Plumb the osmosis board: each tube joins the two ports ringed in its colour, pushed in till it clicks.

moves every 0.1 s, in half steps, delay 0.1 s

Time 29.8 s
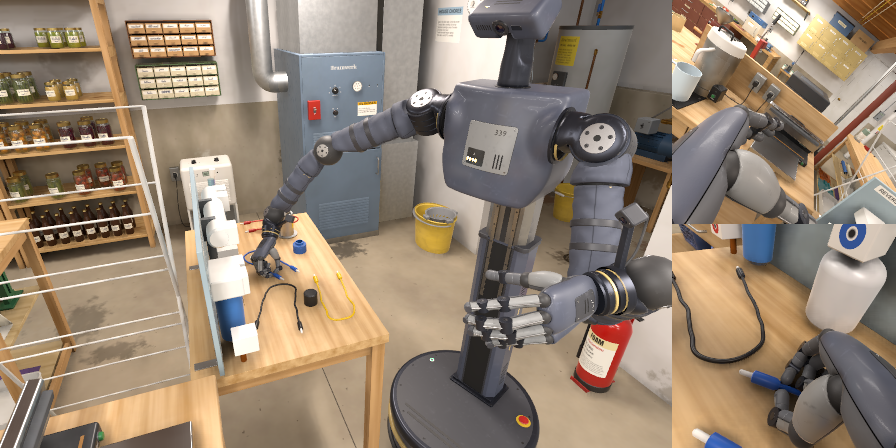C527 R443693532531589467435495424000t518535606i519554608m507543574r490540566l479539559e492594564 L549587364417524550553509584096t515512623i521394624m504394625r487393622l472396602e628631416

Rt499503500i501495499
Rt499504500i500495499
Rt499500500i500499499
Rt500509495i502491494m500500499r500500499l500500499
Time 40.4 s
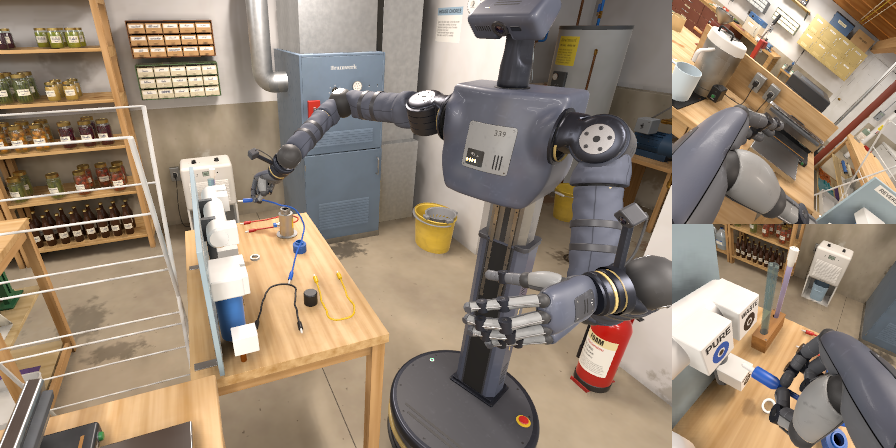C527 R431632550462591482457500590000t518537607i519552608m507545562r490543555l478542550e504563597 L549587364417524550553509584096t515512623i521394624m504394625r487393622l472396602e628632415

R489498499500496500500
R482496496500492500500
R476496496500488500500
R475496494498490501500
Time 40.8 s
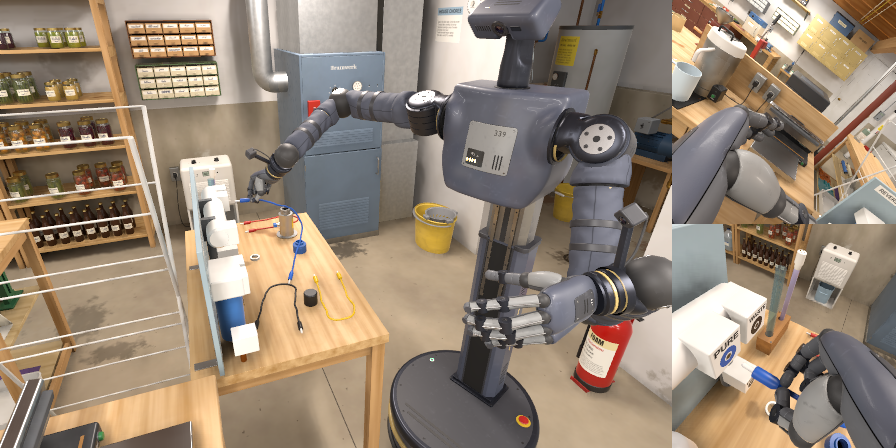C527 R427632549464591480451500587000t518537607i519552608m507545562r490543555l478542550e503563597 L549587364417524550553509584096t515512623i521394624m504394625r487393622l472396602e628632415

R478498494
R483498495500498500500
R486498495
R492498496
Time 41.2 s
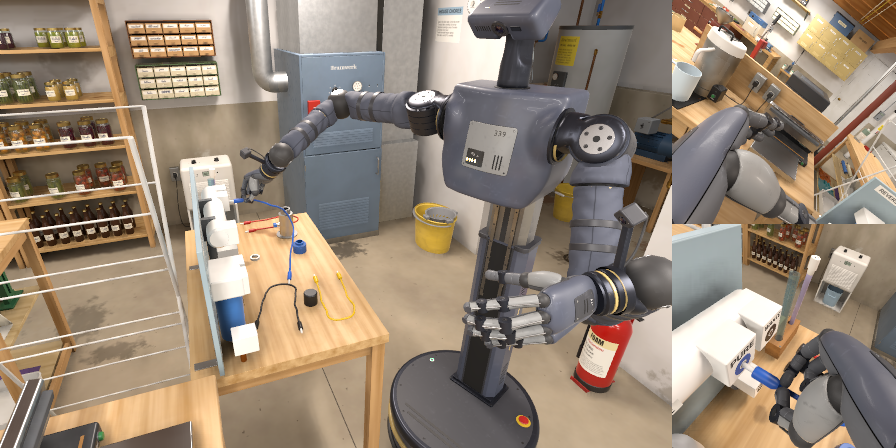C527 R423632548464591479449500586000t518537607i519552608m507545562r490543555l478542550e502564595 L549587364417524550553509584096t515512623i521394624m504394625r487393622l472396602e628632415

R495500497
Rt501514492i503487491
R496500498t501516490i503485489
Rt502518489i504483487
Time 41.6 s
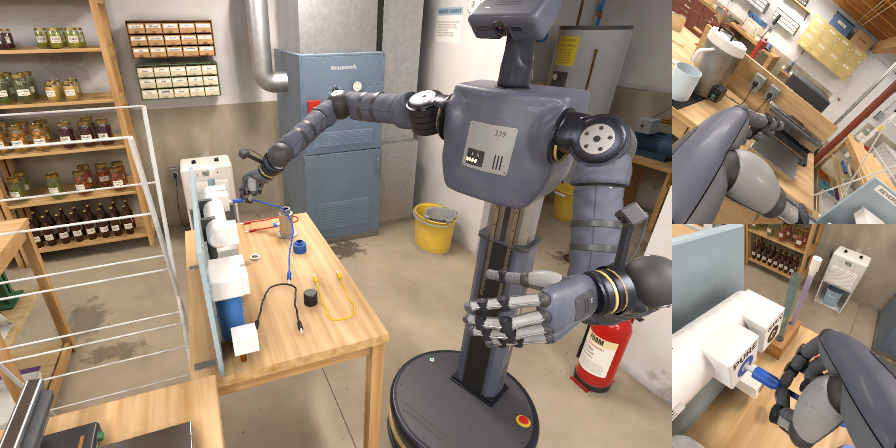C527 R423632548464591479449500586000t518537607i519552608m507545562r490543555l478542550e502564595 L549586364417524550553509584096t515512623i521394624m504394625r487393622l472396602e628632415

Rt502520487i505481485
Rt502523484i505479482
R498498497500510500500
R496498495500518500500
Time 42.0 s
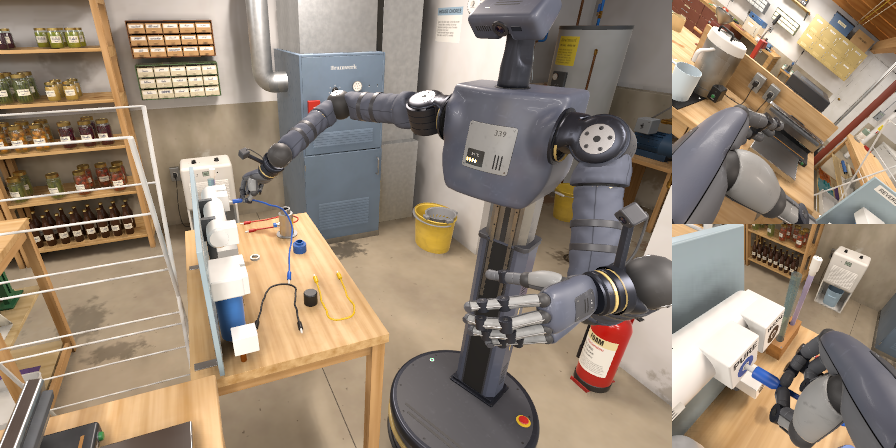C527 R423632548463591480452500588000t518537606i519552608m507545562r490543555l478542550e501564594 L550586364417524550553509584096t515512623i521394624m504394625r487393622l472396602e628632415

R495500494502524499500
R491498495502526499500
R484498492500518500500t503523484e479504473
R476498488500508500500
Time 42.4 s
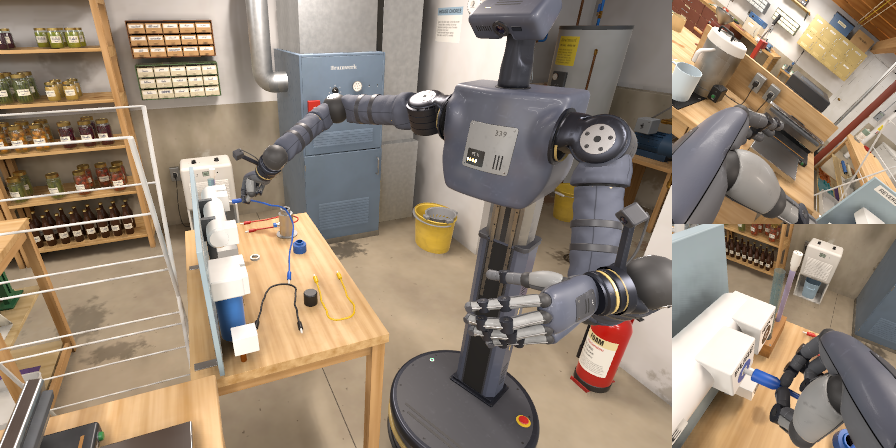C527 R422632547461591486465500594000t518537607i519552608m507545562r490543555l478542550e497566589 L550586364417524550553509584096t515512623i521394624m504394625r487393622l472396602e628631415

R473500488
R466498486
R463498486
R462498484
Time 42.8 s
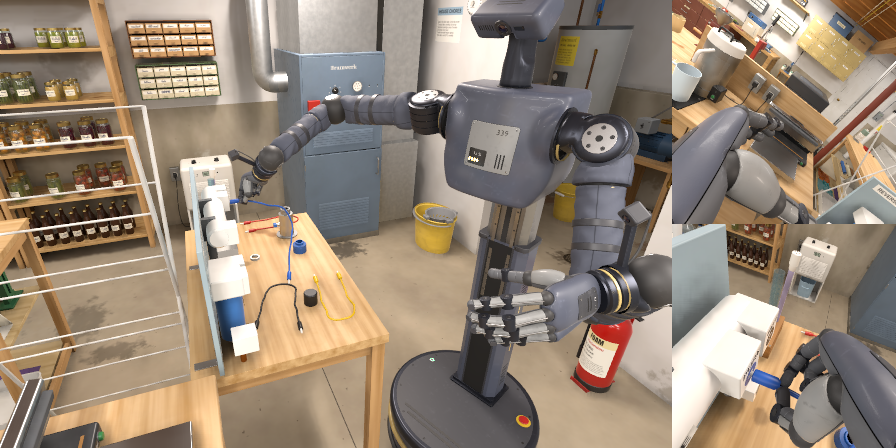C527 R420632547462592487467499594000t518537607i519552609m507545562r490543555l478542550e495567587 L551586365417523550553510584096t515512623i521394624m504394625r487393622l472396602e628631415

R470498485 L491504495
R473496485
R483496491
R492498496
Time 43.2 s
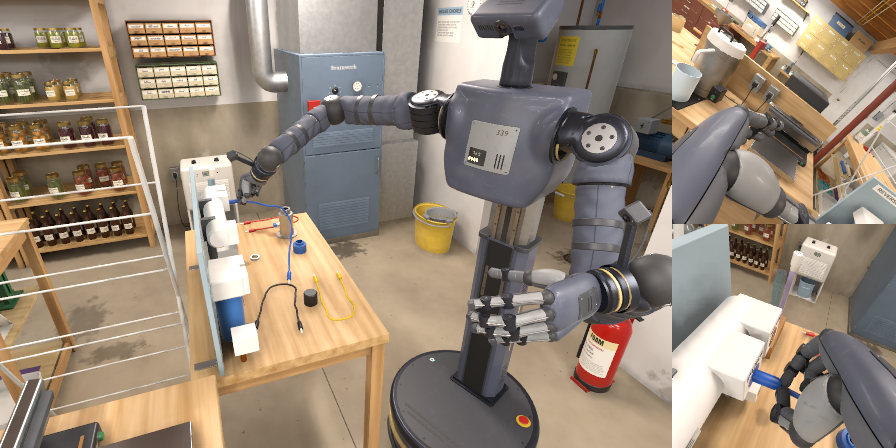C527 R420632547462592487467499594000t518537607i519552609m507545562r490543555l478542550e495567587 L550586365417523550553510584096t515512623i521394624m504394625r487393622l472396602e628631415

R501498502
R507498505 L496504498
R507498502
R506498501 L500500500
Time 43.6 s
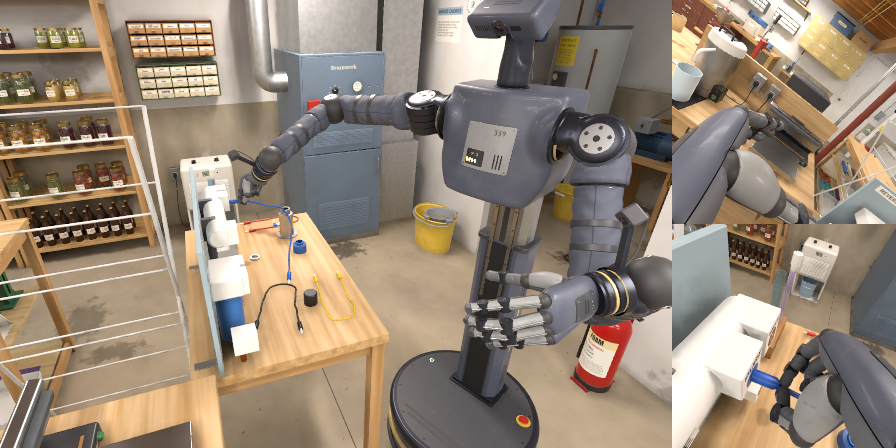C527 R420632547461591486466500594000t518537607i519552608m507545562r490543555l478542550e497566589 L549587364416524550553509584096t515512623i521394624m504394625r487393622l472396602e628631415

R505498503i505478482 L498498501
R505498503500502500500
hold
hold
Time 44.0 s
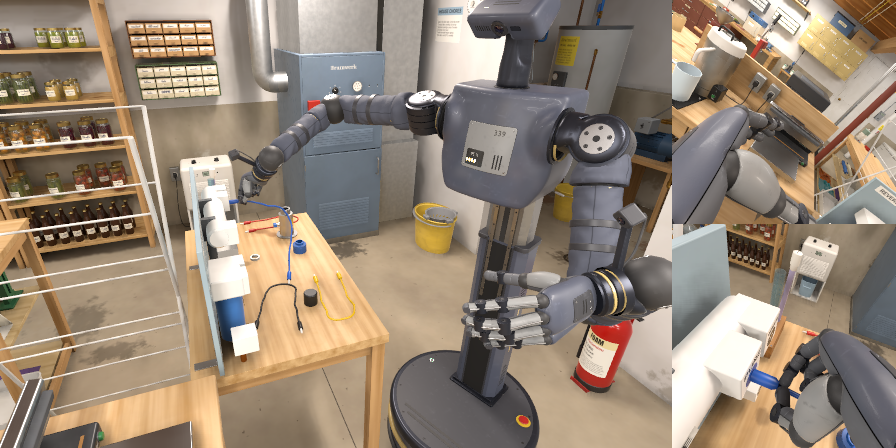C527 R420632547461591486467500594000t518537607i519552608m507545562r490543555l478542550e497566589 L549587364417524550553509584096t515512623i521394624m504394625r487393622l472396602e628631415

Ri505479482l500500501
Rt502517489i504486488m500500503r500499502
Rt500504497i500500496m499499506r500499504l501499503
Rt500494499i499511499m499499510r500498508l501497507
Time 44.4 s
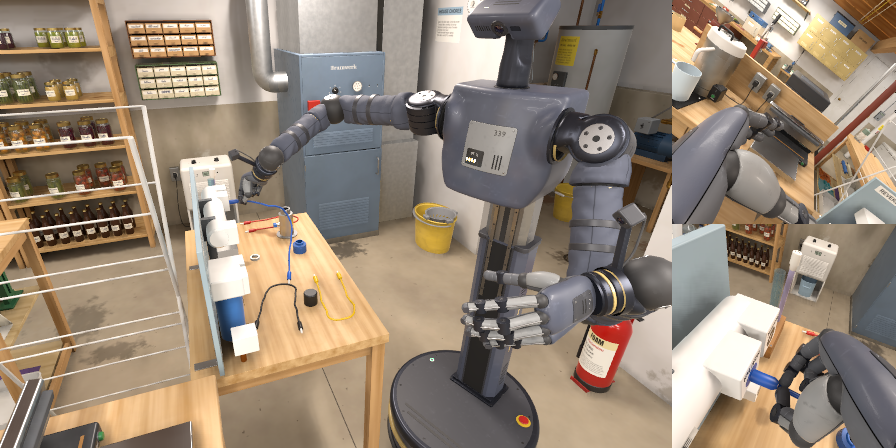C527 R420632547461591486467500594000t518537607i519553608m507544565r490542557l478542552e497566589 L549587364417524550553509584096t515512623i521394624m504394625r487393622l472396602e628631415

R505500503500500500500t500492500i499512499r500499505l501498504 L506498501
Rt499492500i499511500m500501504
Rt499497501i499504501m500500502r500500502l500500502 L503500500
Ri500500501
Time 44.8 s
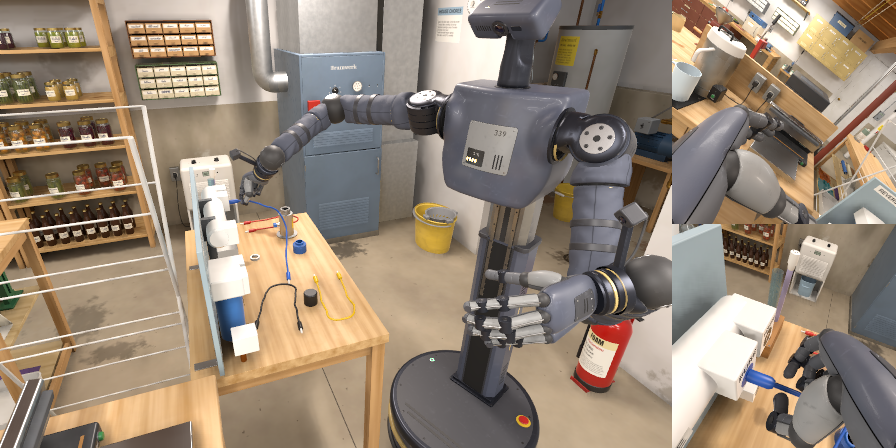C527 R421632548461591486467500594010t518529606i518565608m506544573r490541563l478539556e497566589 L549586364417524550553509584096t515512623i521394624m504394625r487393622l472396602e628631415

R499500498t500501500i500498500r500500502
R500498500m500500501r500500502l500500502
R503496500
R504488502r500499501l501500501
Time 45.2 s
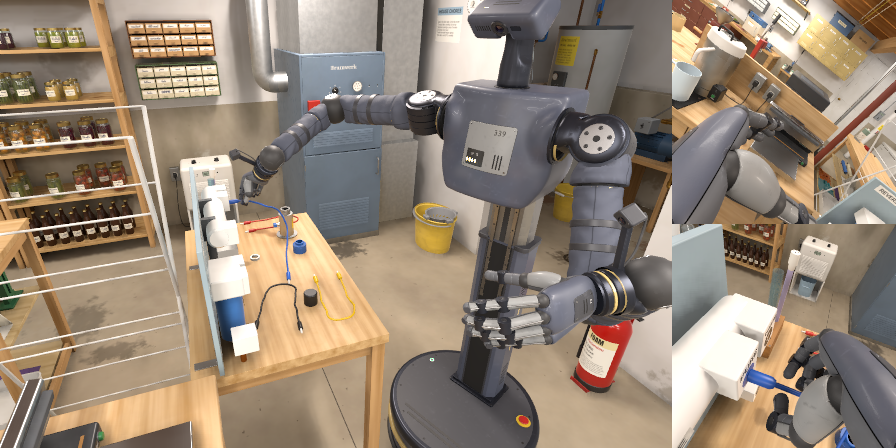C527 R421632547462591486467500594008t518530606i518564608m506543574r490541565l478539559e497566589 L549587364417524550553509584096t515512623i521394624m504394625r487393622l472396602e628631415

R510478503499502498500
R521472501495504497500
R536470500488510491500
R550482499478522482500
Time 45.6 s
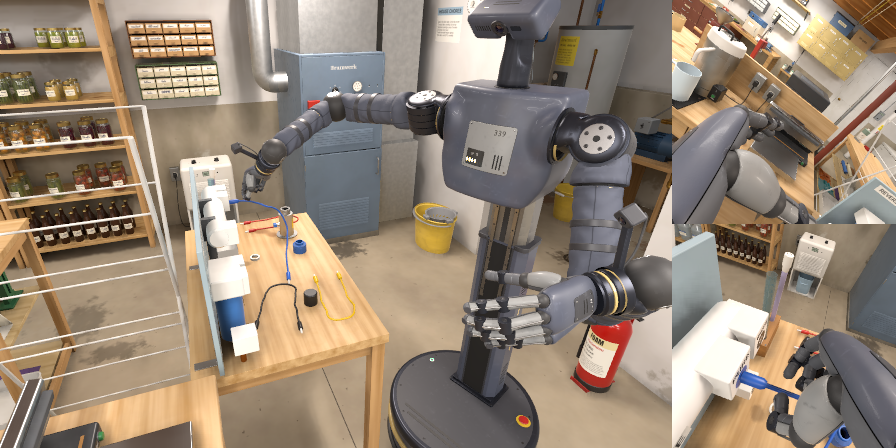C527 R426626547464592484471505595008t518530606i518564608m506544574r490540566l479539559e499564592 L549587364417524550553509584096t515512623i521394624m504394625r487393622l472396602e628631415

R559498494469532473500
R558518493464540470500
R552532492460546468500
R547540491461550470500
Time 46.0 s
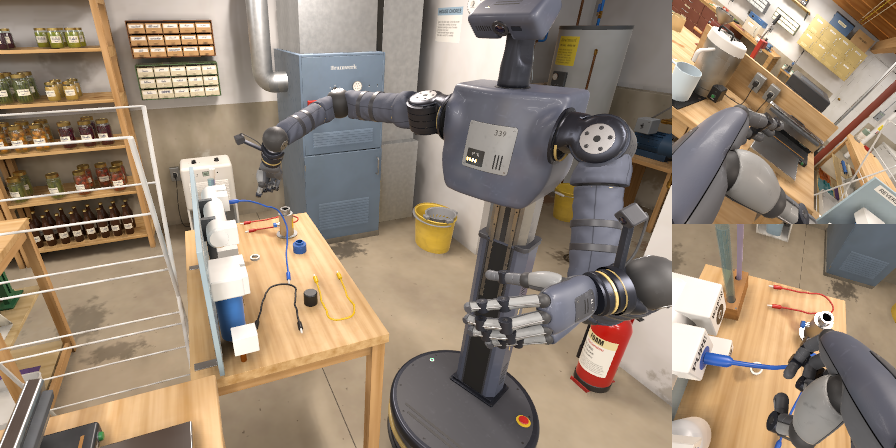C527 R438629545476592468502534594008t518530606i518564608m506544574r490540566l479539559e502562595 L549587364417524550553509584096t515512623i521394624m504394625r487393622l472396602e628631415

R543540490462554471500
R538540490466556473500
R534542491469558476500
R529542492471560479500
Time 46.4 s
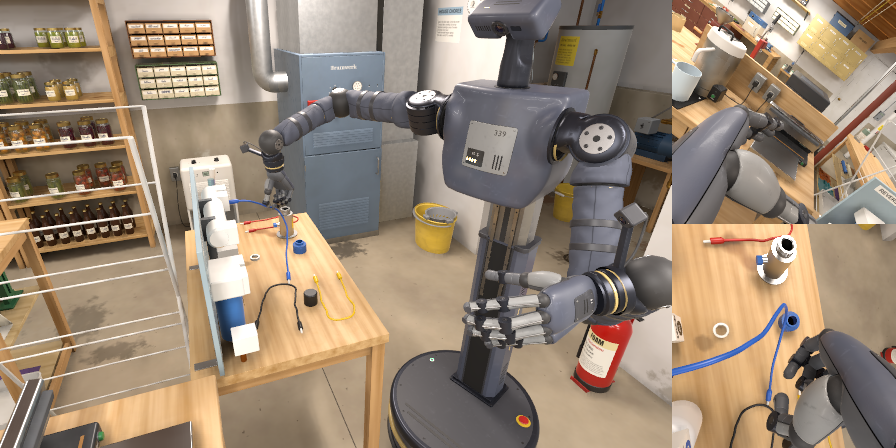C527 R447638542476586454547552572008t518530606i518564608m506544574r490540566l479539559e503562596 L549587364417524550553509584096t515512623i521394624m504394625r487393622l472396602e628631415

R527540492474562483500
R525540490476564483500
R521538491479564483500
R518536491480566485500
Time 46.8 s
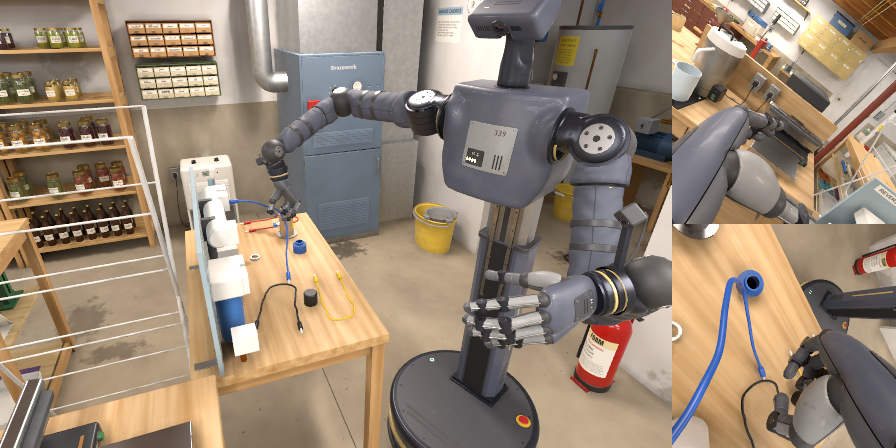C527 R451646540464581453579553531008t518530606i518564608m506544574r490540566l479539559e505562598 L549587364417524550553509584096t515512623i521394624m504394625r487393622l472396602e628631415

R517536492483566485500
R514534492483566485500
R511532491485566484500
R509532493485566484500
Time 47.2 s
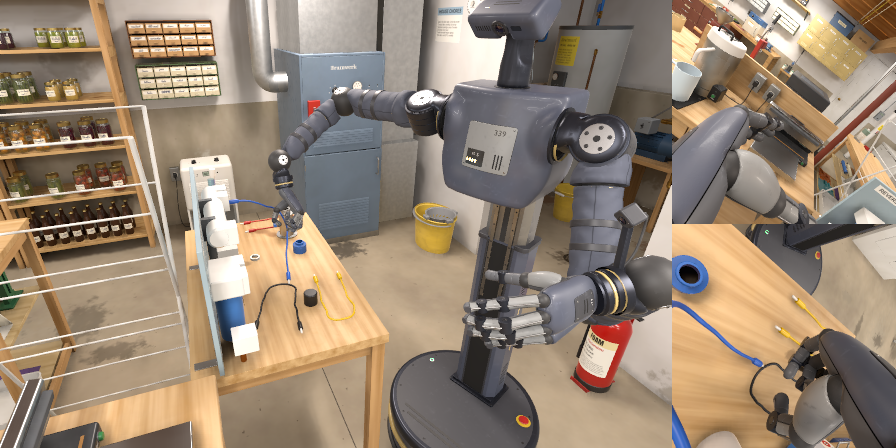C527 R454654539452581465588544481008t518530606i518564608m506544574r490540566l479539559e506562599 L549587364417524550553509584096t515512623i521394624m504394625r487393622l472396602e628631415

R505530493485566487500
R503528495485566487500
R502526493485566487500
R501524494483566488500
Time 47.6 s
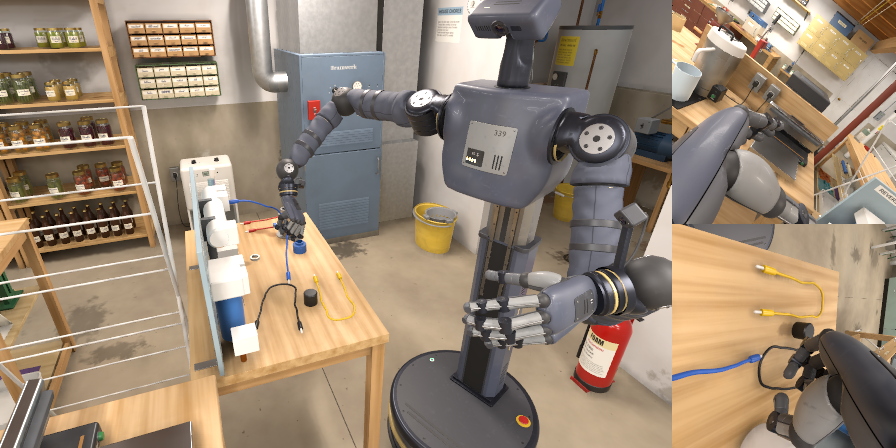C527 R454660538447583482570530435008t518530606i518564608m506544574r490540566l479539559e506562600 L549587364417524550553509584096t515512623i521394624m504394625r487393622l472396602e628631415

R502524496481566489500
R500520497483568491500
R499518498485566491500
R499514498488554494500
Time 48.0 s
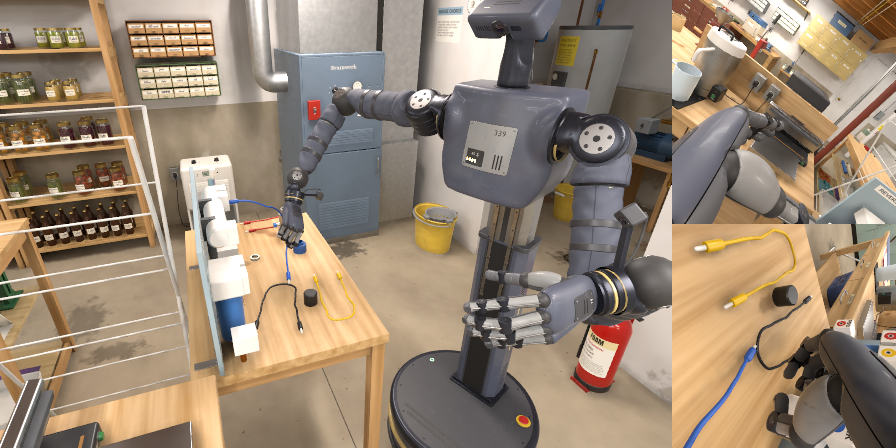C527 R454665538449586498530516406008t518530606i518564608m506544574r490540566l479539559e507562600 L549587364417524550553509584096t515512623i521394624m504394625r487393622l472396602e628631415

R499510498489542496500
R499508498492536496500
R497504500492534496500
R499502498492532496500
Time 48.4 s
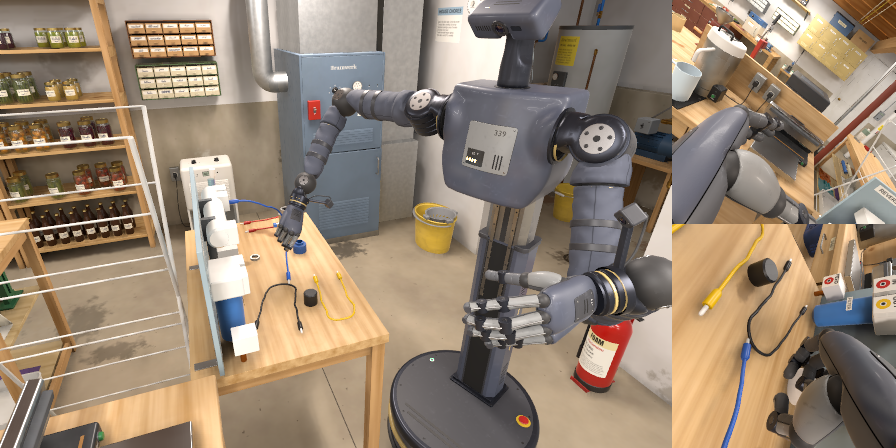C527 R454667539452588506502508400008t518530606i518564608m506544574r490540566l479539559e507563600 L549587364417524550553509584096t515512623i521394624m504394625r487393622l472396602e628631415

R500502500493530498500
R498504501495530497500
R498504501493532495500
R498502501491544495500
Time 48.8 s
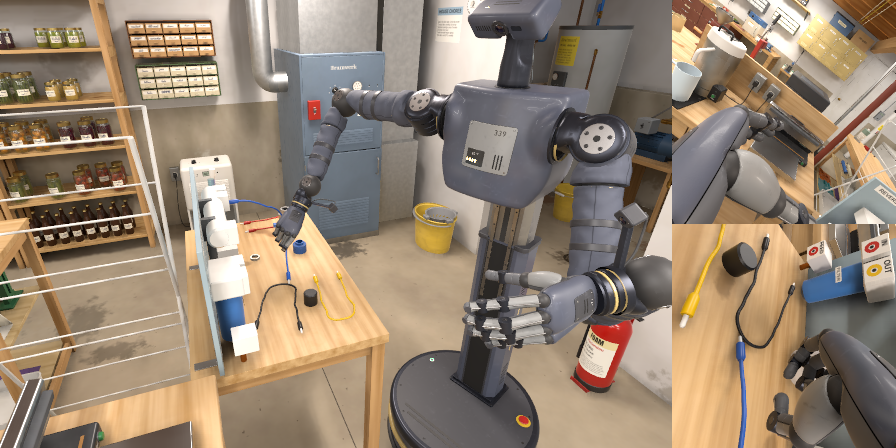C527 R454668539457590513478503403008t518530606i518564608m506544574r490540566l479539559e506563600 L549587364417524550553509584096t515512623i521394624m504394625r487393622l472396602e628631415

R500502503487558493500
R501502504484564490500
R501500507481566489500
R501500507480566490500
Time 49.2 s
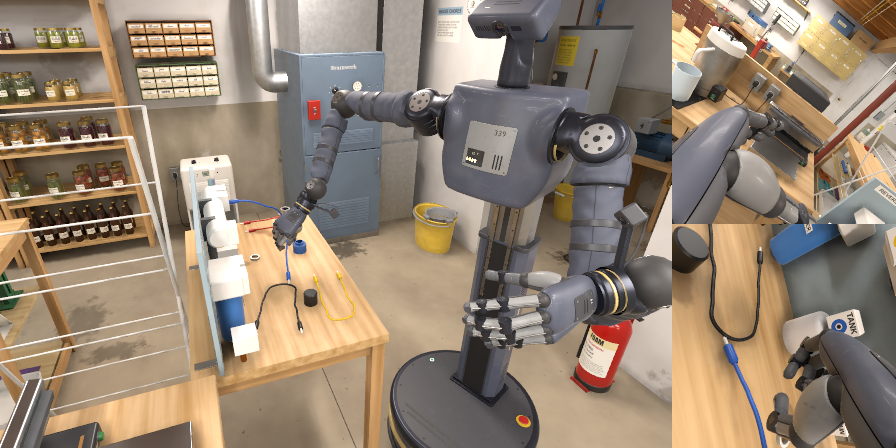C527 R454669541471594518436496423008t518530606i518564608m506544574r490540566l479539559e506564599 L549587364417524550553509584096t515512623i521394624m504394625r487393622l472396602e628631415

R504500505480566490500
R505500503480566490500
R507500502478566492500
R510504500478562492500
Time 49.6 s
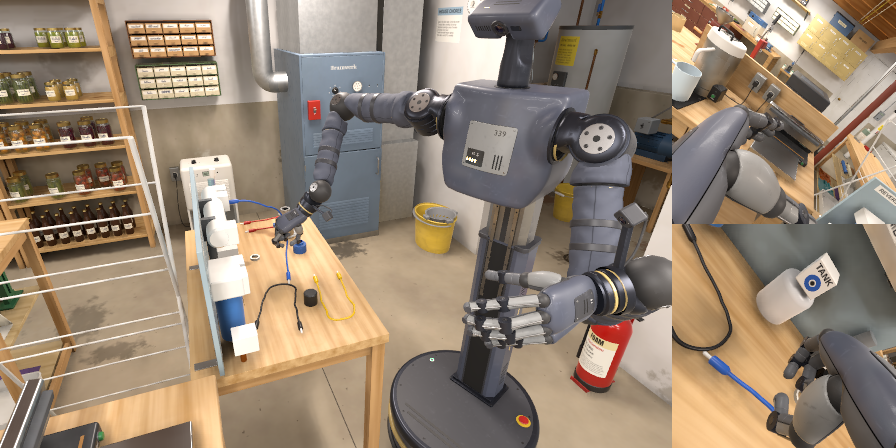C527 R456669541486598513407492465008t518530606i518564608m506544574r490540566l479539559e504566598 L549587364417524550553509584096t515512623i521394624m504394625r487393622l472396602e628631415

R512508496480558490500
R511510494485546491500
R508510491492530493500
R506506495496516498500
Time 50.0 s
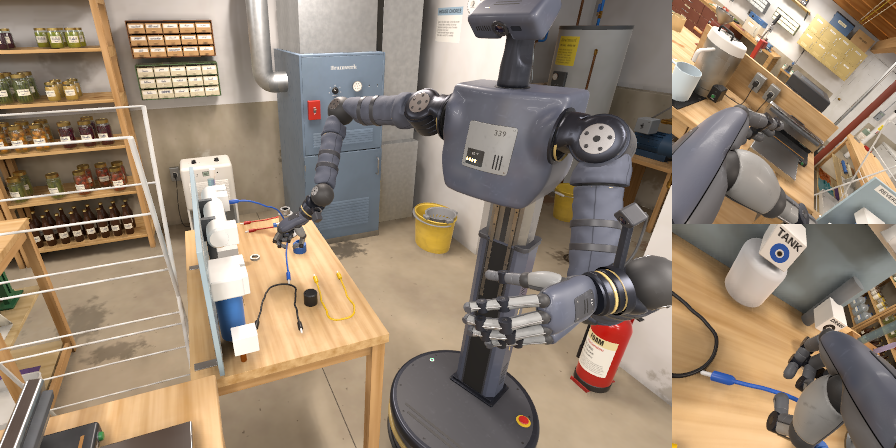C527 R459671540495600504400495499008t518530606i518564608m506544574r490540566l479539559e503570595 L549587364417524550553509584096t515512623i521394624m504394625r487393622l472396602e628631415

hold
R500500500500500500500
hold
hold
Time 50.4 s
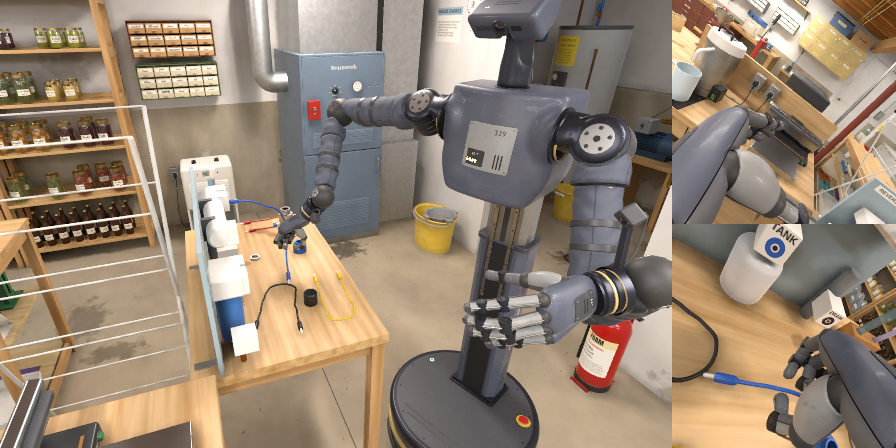C527 R459671539495600504400495502008t518530606i518564608m506544574r490540566l479539559e502570595 L549587364417524550553509584096t515512623i521394624m504394625r487393622l472396602e628631415

R499506496499496498500
R498516491496492498500
R495530484492484499500
R492544476487478500500e499528493
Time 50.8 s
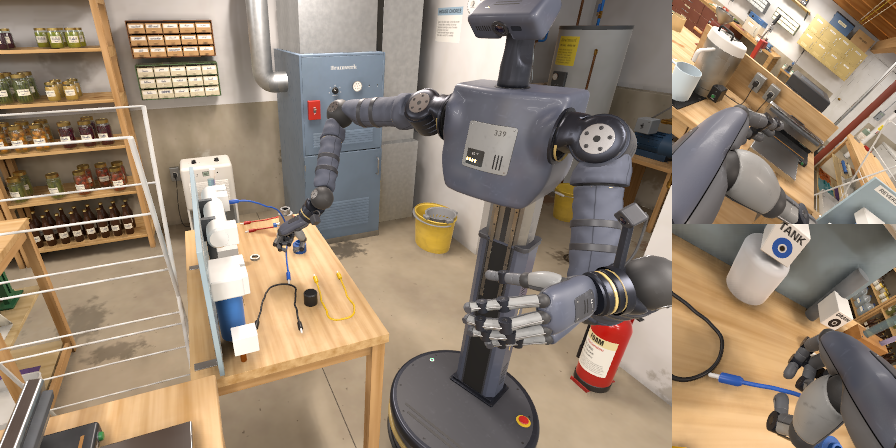C527 R458675537496600500400496496008t518530606i518564608m506544574r490540566l479539559e502572594 L549587364417524550553509584096t515512623i521394624m504394625r487393622l472396602e628631415

R492550476487478500500
R494548482490482500500
R495540487493490501500
R498532494497496500500
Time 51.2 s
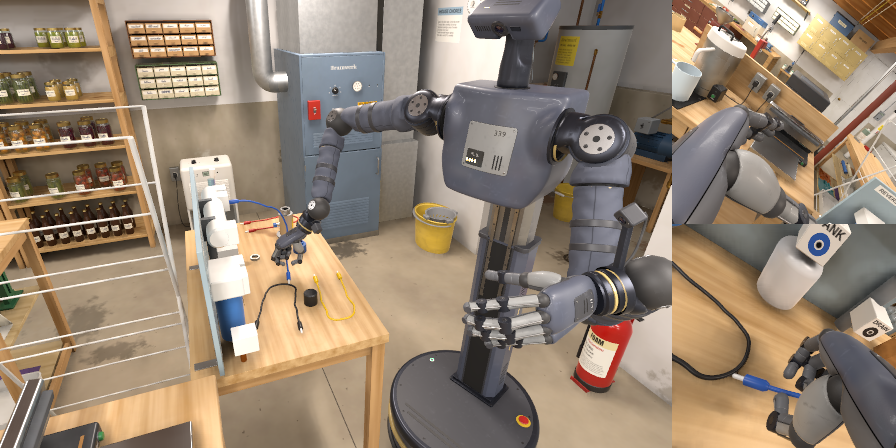C527 R456685533497600492402496483008t518530606i518564608m506544574r490540566l479539559e501579592 L549587364417524550553509584096t515512623i521394624m504394625r487393622l472396602e628632415

R499522498
R500512500
R500506500
hold
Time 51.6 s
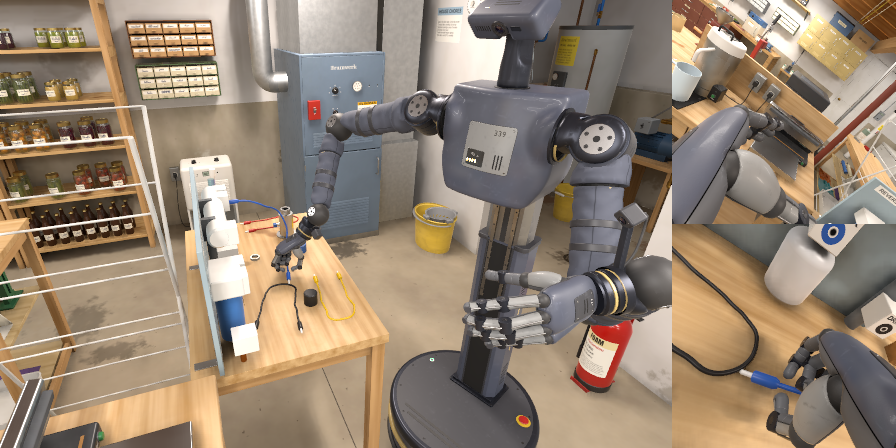C527 R456689533497600492402496482008t518530606i518564608m506544574r490540566l479539559e501582590 L549587364417524550553509584096t515512623i521394624m504394625r487393622l472396602e628632415

hold
hold
hold
R500500500498500501500t500502500i500498500
R500502500497500500500t500505500i501495500
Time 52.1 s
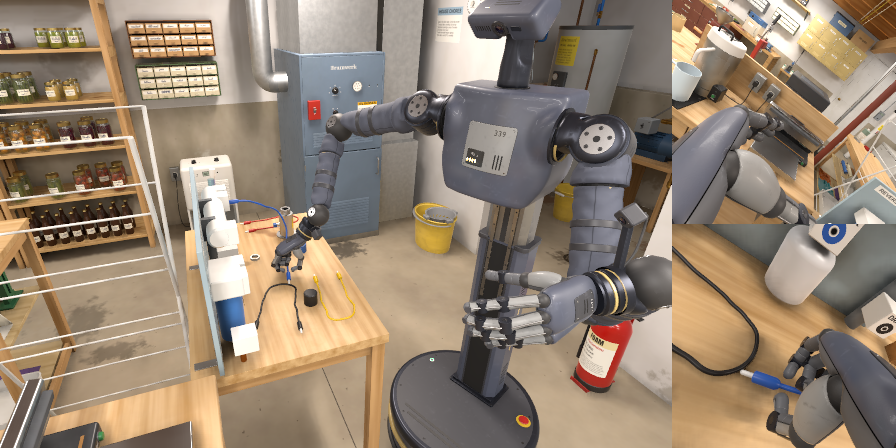C527 R456689532497600491402495482008t518531606i518564608m506544574r490540566l479539559e501582590 L549587364417524550553509584096t515512623i521394624m504394625r487393622l472396602e628632415

R498502501
R498504501497498500500i501495500
Ri500495500
Rt500501500i500495500
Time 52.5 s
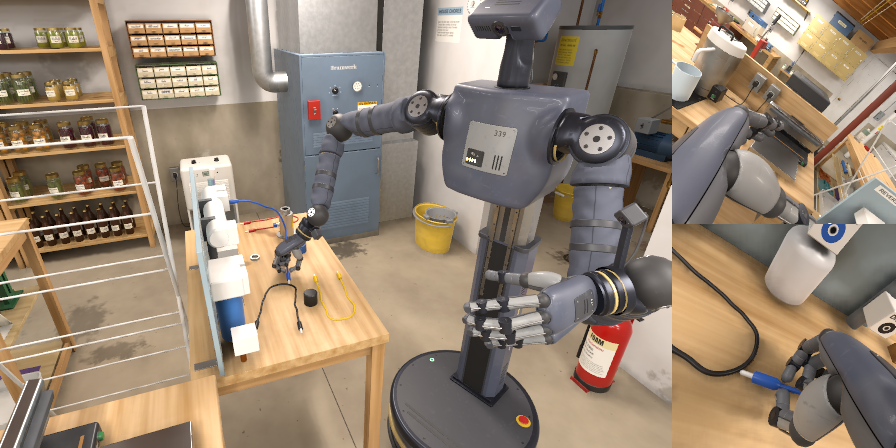C527 R456690533497599490402495482000t518535606i519557608m506544574r490540566l479539559e502582590 L549587364417524550553509584096t515512623i521394624m504394625r487393622l472396602e628632415

Rt500502500i500495500
Rt500502500i501495500
Rt500501500i500500499
R499498498t500506496i501493495m500500499r500500499l500500499
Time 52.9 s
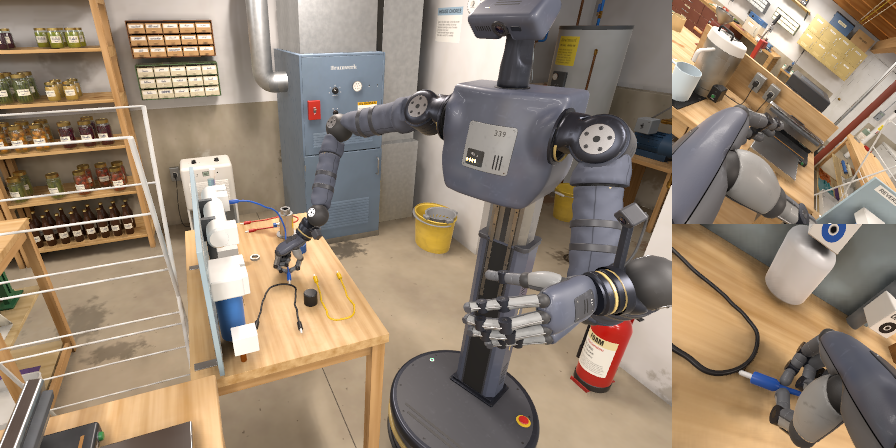C527 R456690533497599490402495482000t518536607i519554609m506544574r490540566l479539559e502582590 L549587364417524550553509584096t515512623i521394624m504394625r487393622l472396602e628632415

R500492500t501512493i502488492m500500497r500500497l500500497
R500482500499502498500t501514492i503486491
R500466497494508499500i503487492m500500497r500500497l501500497
R499452496492518499500t501510494i502490494m500500497r500500497l501501498
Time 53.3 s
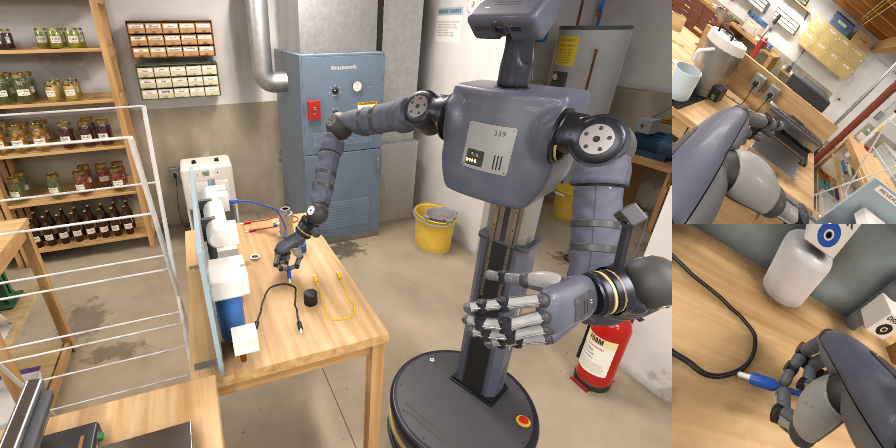C527 R456685532497599488401495484000t518537606i519553607m506544571r490540563l479539556e502579592 L549587364417524550553509584096t515512623i521394624m504394625r487393622l472396602e628632415

R494448489485532497500m500500497l501501498
R488452484479544493500i502490494m500500497r500500497l500500498
R482462481477552493500m500500497l500500498
R477470480477558493500m500500497r500501497l500500498
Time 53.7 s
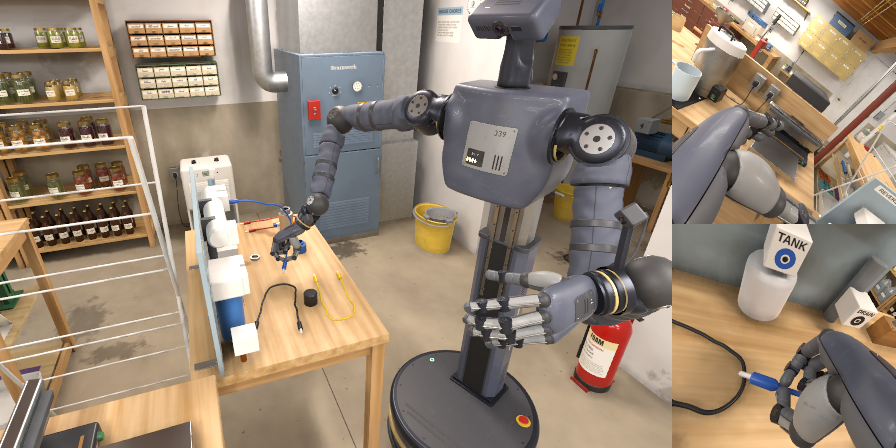C527 R454675529495597475401499516000t518537606i519553608m506544567r490540559l479540554e502576593 L549587364417524550553509584096t515512623i521394624m504394625r487393622l472396602e628632415

R474476480478560492500m500500497l500501498
R475476481480560490500t501512493i502489493m500500497
R478476482481560489500t501511494i502490494m500501498r500501499l500501499
R479474483483558488500t501512493i502489493m500501498l500501499e484508477
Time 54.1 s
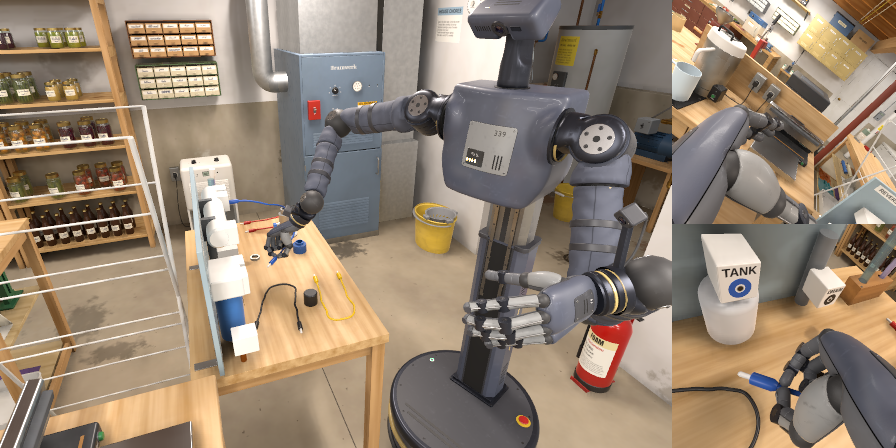C527 R448670524487592464419511557000t518537606i519552608m506544564r490541557l478541552e500579590 L549587364417524550553509584096t515512623i521394624m504394625r487393622l472396602e628632415

R482476486482558486500t501511494i502489494r500501499
R481476489482558486500t502513492i503488492r499501499
R483478488481556489500t501511494i502490494r499501499
R480478488482550494500r499501499
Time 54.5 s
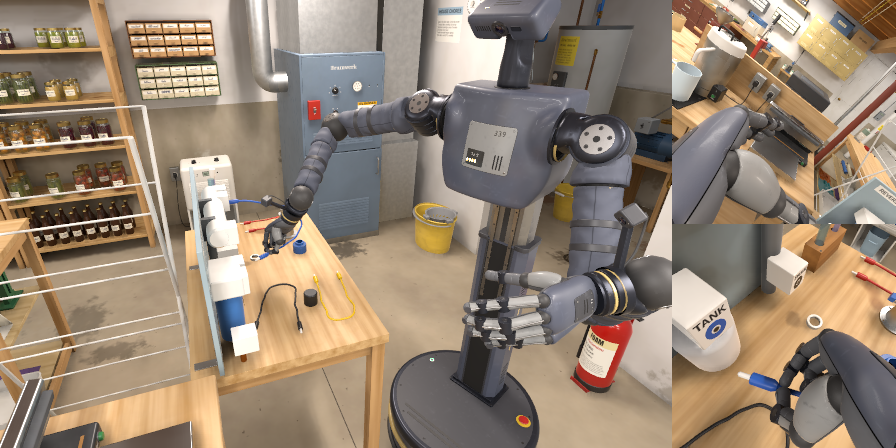C527 R444664521478588458452528583000t518537606i519552608m506545562r490542556l478542551e497581585 L549587364417524550553509584096t515512623i521394624m504394625r487393622l472396602e628632415

R483484488486536498500r500501499
R488490491493522501500
R495494494496510501500
R499498498498504501500
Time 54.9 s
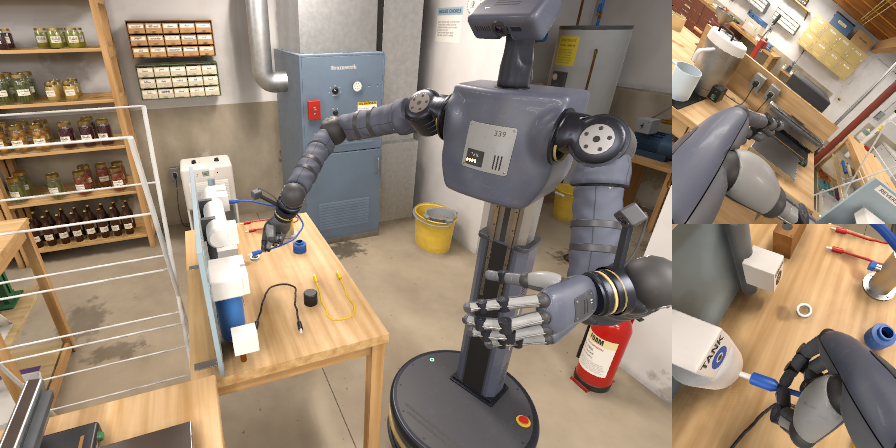C527 R441662519471585457469534589000t518537607i519552608m506545562r490543556l478542551e496583583 L549587364417524550553509584096t515512623i521394624m504394625r487393622l472396602e628632415

hold
R501500502
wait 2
R500500500
R498500501500500503500
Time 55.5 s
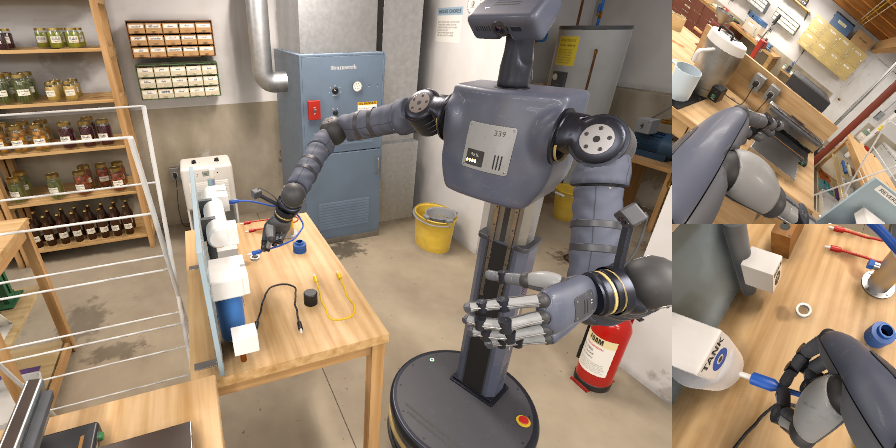C527 R441662519470585457469534589000t518537607i519552608m506545562r490543556l478542551e496583583 L549587364417524550553509584096t515512623i521394624m504394625r487393622l472396602e628632415

R496500501496500508500
R490500500495500517500
R486498501491502525500
R483498495490500526500e510512510
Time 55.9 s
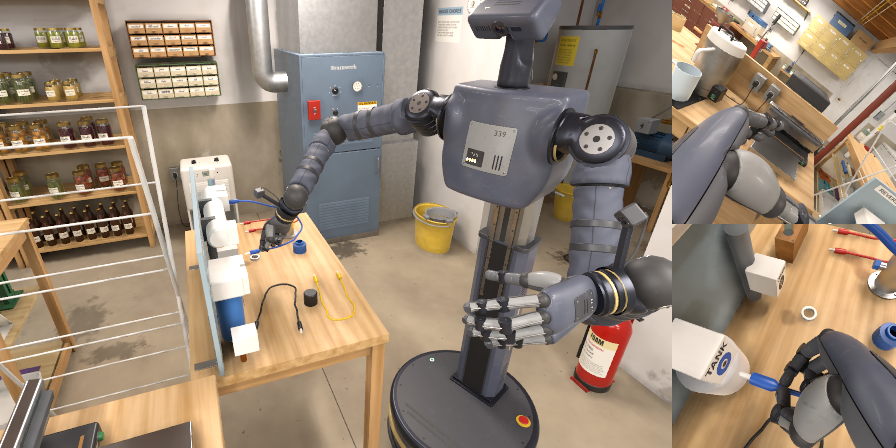C527 R438661519461579454465534587000t518537607i519552608m506545562r490543556l478542551e497583584 L549587364417524550553509584096t515512623i521394624m504394625r487393622l472396602e628632415

R483500495492500522500e516528508
R482500496495500514500e517532505
R483500498
R486500495
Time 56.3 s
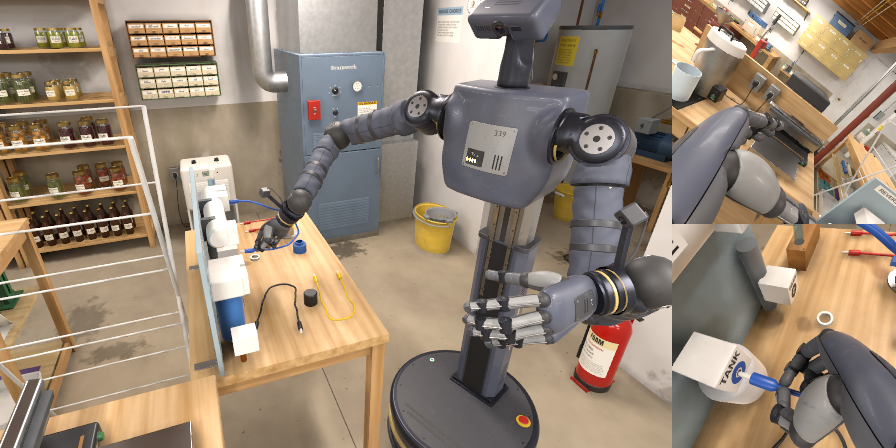C527 R434661518453573451461533586000t518537607i519552608m506545562r490543556l478542551e500588585 L549587364417524550553509584096t515512623i521394624m504394625r487393622l472396602e628632415

R490498497
R490496497t501512493i502488493
R490498497498502501500t502515491i503486491
Rt502517489i503485489
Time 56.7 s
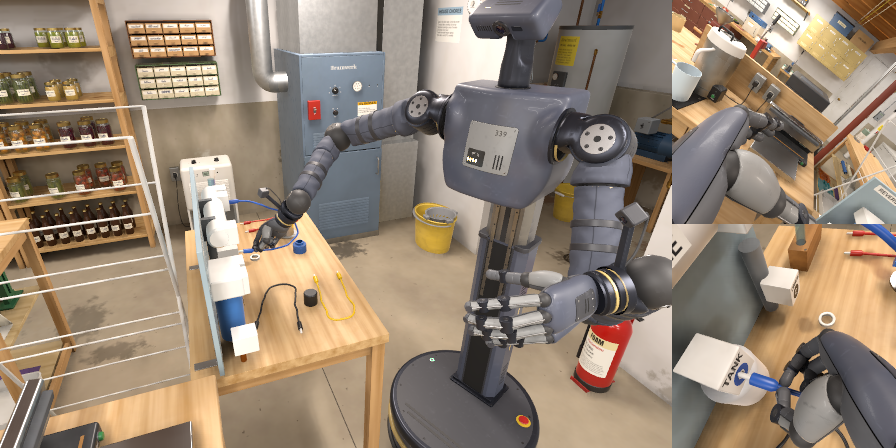C527 R434661519452573451462533586000t518537606i520552608m506545562r490543556l478542551e500589585 L550586364417524550553509584096t515512623i521394624m504394625r487393622l472396602e628632415

Rt502519488i503483488
Rt503521486i504481486
R493496498t503523484i504480484
R496496498
